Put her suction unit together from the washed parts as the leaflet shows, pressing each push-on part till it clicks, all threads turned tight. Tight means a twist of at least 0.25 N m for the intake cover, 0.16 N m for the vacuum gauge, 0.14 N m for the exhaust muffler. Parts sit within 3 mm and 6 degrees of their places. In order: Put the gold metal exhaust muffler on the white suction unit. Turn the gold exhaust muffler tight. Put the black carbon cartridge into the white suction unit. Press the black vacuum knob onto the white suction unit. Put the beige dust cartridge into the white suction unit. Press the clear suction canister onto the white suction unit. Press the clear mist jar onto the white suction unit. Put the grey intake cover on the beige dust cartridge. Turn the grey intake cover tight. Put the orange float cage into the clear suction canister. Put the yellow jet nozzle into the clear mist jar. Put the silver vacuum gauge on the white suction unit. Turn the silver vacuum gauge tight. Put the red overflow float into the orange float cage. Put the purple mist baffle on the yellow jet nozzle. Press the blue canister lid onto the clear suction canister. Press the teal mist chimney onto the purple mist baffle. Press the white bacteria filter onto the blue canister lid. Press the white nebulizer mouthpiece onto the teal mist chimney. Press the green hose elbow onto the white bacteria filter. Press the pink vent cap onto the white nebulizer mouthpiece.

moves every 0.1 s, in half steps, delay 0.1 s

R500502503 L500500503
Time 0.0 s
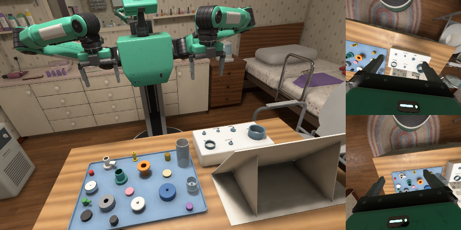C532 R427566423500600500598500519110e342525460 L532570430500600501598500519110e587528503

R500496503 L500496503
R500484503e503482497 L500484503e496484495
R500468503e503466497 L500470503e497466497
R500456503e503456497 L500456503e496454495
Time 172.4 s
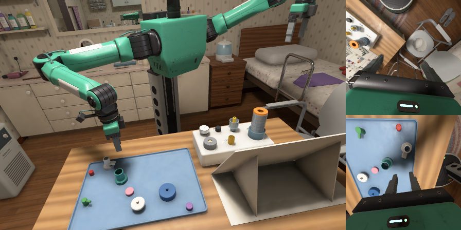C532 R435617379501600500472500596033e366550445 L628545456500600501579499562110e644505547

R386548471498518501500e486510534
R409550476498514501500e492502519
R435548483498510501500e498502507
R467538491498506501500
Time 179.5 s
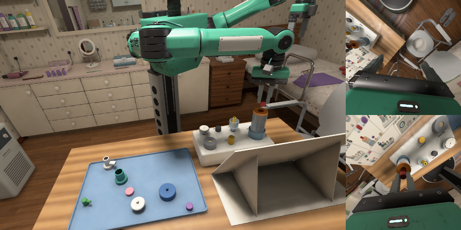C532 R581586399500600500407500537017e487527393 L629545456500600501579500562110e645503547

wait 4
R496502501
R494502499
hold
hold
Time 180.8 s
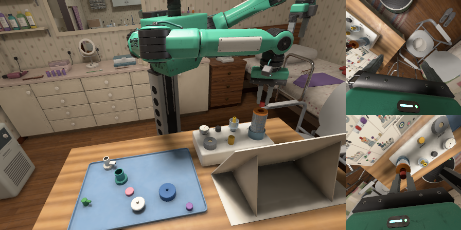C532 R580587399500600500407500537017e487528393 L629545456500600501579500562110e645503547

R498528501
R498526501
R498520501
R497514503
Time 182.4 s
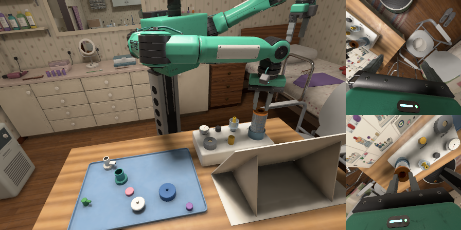C532 R577591398500600500407500536029e481529391 L629545456500600501579500562110e645503547

R389486461500488500500
R376500448500486500504
R376510438500484500500e384504493
R382520431500482500506
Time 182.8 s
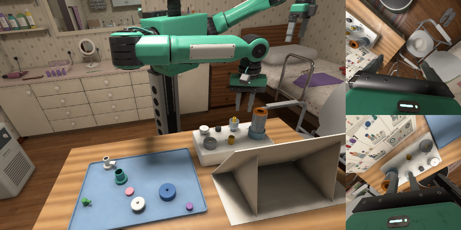C532 R554589389501600500404501526033e457529388 L629545456500600501579500562110e645503547

R390526427501482502500
R396534419500480503500
R404540413498480501500
R410548408500482500500
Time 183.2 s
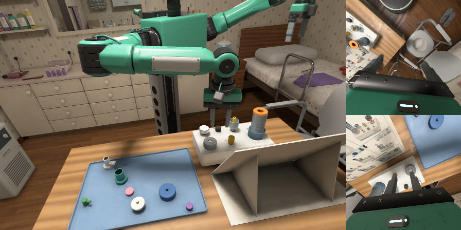C532 R531595371500600500401500512037e437534389 L629545456500600501579500562110e645503547

R419554406500482500500e462518507
R428562404498480501500
R438570404498482501500
R447582409498484501500
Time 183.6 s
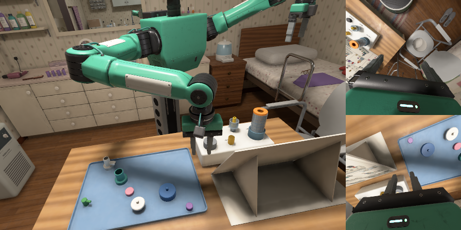C532 R514607350500600501400500498037e431540390 L628545456500600501579500562110e645503547

R457594419497484500500
R471598439499486498500
R484588464499490498500
R493568485497494500500
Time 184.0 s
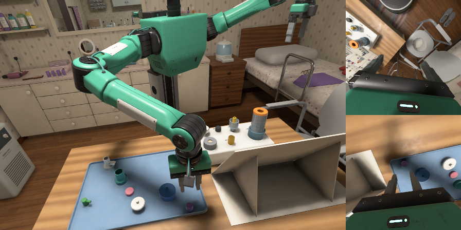C532 R506627334500600501401500488037e435549389 L628545456500600501579499562110e645503547

R500544497
R503522500
R503508503500500500500
hold
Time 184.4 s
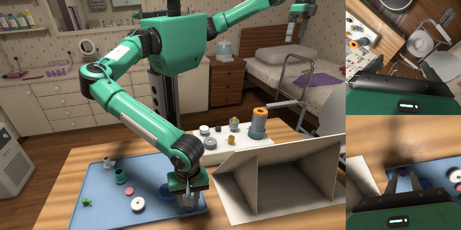C532 R506635333500600500401500486037e436551389 L628545456500600501579499562110e645503547

hold
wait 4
R503498503
hold
hold
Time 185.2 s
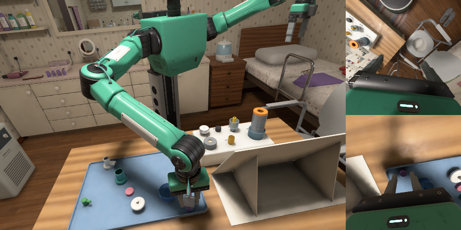C532 R506635333500600500401500486037e437551389 L628545456500600501579499562110e645503547

hold
R501508504
R501516504
R501526507
R501532507
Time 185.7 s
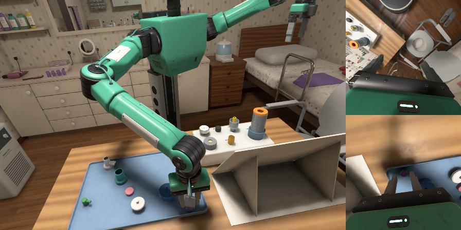C532 R506637333500600500401500486037e437553389 L628545456500600501579499562110e645503547

R501530504
R500520503
R500510503
hold
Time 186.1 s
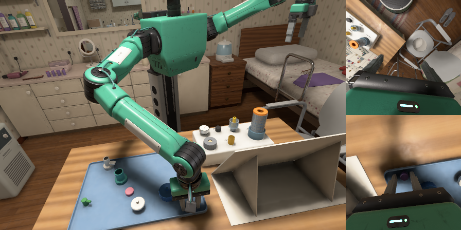C532 R507642334500600500401500486037e438555389 L629545456500600501579499562110e645503547

hold
R500500503500500500482
hold
hold
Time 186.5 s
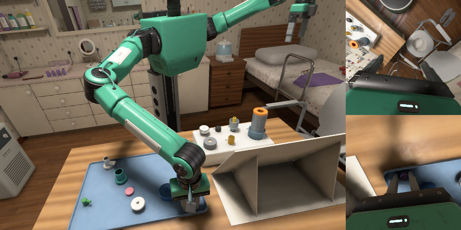C532 R507642334500600500401500486022e438555389 L628545456500600501579499562110e645503547

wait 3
R500492503
R501484504
R503466516e490478500
R504448533e478468502
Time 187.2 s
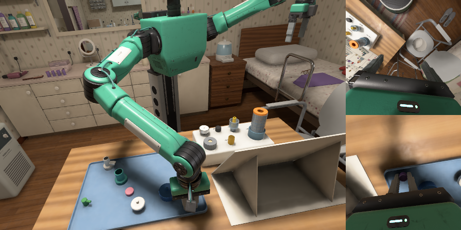C532 R507640334500600500401500486022e437553389 L629545456500600501579499562110e645503547

R510434564e470460504
R519432590
R528436608
R536442615
